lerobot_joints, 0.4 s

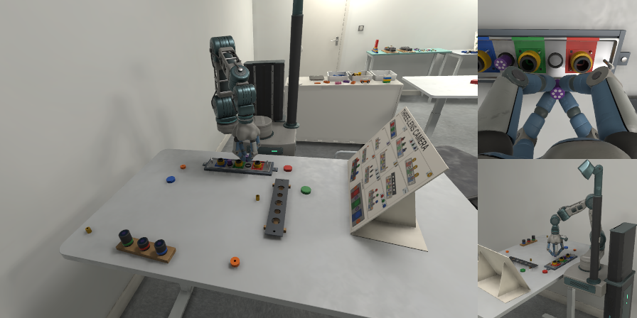R joints 78 -111 3 122 1 55 -14, 354 -3 75, 1 -1 -100, 71 71 0, 14, tips 0 -17 155, 17 0 155, 0 16 155, -16 0 155. Torso joints 580. Base. Camera 1165 189 568, -82 -23 -52, -23 97 -7
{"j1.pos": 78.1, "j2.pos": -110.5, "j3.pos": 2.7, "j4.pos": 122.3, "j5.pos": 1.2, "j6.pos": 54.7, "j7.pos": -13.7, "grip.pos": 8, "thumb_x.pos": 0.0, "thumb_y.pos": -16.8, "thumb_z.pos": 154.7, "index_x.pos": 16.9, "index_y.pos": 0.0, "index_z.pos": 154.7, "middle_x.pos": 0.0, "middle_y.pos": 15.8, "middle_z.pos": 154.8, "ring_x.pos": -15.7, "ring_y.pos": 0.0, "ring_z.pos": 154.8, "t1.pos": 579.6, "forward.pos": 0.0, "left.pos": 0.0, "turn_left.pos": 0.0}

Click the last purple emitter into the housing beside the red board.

{"j1.pos": 79.5, "j2.pos": -113.4, "j3.pos": -1.0, "j4.pos": 126.1, "j5.pos": 0.6, "j6.pos": 55.1, "j7.pos": -11.8, "grip.pos": 0, "thumb_x.pos": 0.0, "thumb_y.pos": -3.1, "thumb_z.pos": 147.8, "index_x.pos": -5.0, "index_y.pos": 0.0, "index_z.pos": 141.6, "middle_x.pos": 0.0, "middle_y.pos": -5.9, "middle_z.pos": 140.9, "ring_x.pos": 6.1, "ring_y.pos": 0.0, "ring_z.pos": 140.9, "t1.pos": 579.6, "forward.pos": 0.0, "left.pos": 0.0, "turn_left.pos": 0.0}
